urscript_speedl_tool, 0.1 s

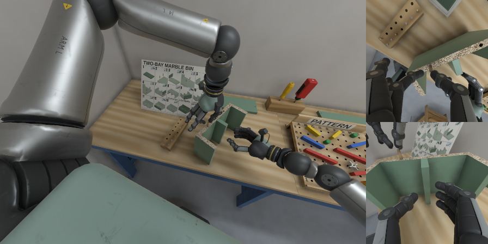R 234 519 338, -64 35 68, 72 -1 69, 36, tips 0 -28 145, 23 26 147, 0 26 147, -23 26 147. L 101 432 366, 0 100 -1, 96 1 29, 13, tips 0 16 145, 23 -81 144, 0 -14 147, -23 -83 144. Base. Camera 636, 0 77 64, 100 0 0

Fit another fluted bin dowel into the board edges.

speedl(in_tool([0.000, 0.000, 0.000, 0.00, 0.00, 0.00]), a=5) # right
rq_move(182) # right
set_thumb([0.000, 0.000, 0.000]) # right
set_index([0.000, 0.000, 0.000]) # right
set_middle([0.000, 0.000, 0.000]) # right
set_ring([0.000, 0.000, 0.000]) # right
speedl(in_tool([0.001, -0.035, -0.010, 0.00, 0.00, 0.00]), a=5) # left
rq_move(223) # left
set_thumb([0.000, 0.000, 0.000]) # left
set_index([0.000, -0.053, -0.036]) # left
set_middle([0.000, 0.000, 0.000]) # left
set_ring([0.000, -0.043, -0.032]) # left
set_base([0.000, 0.000, 0.00])
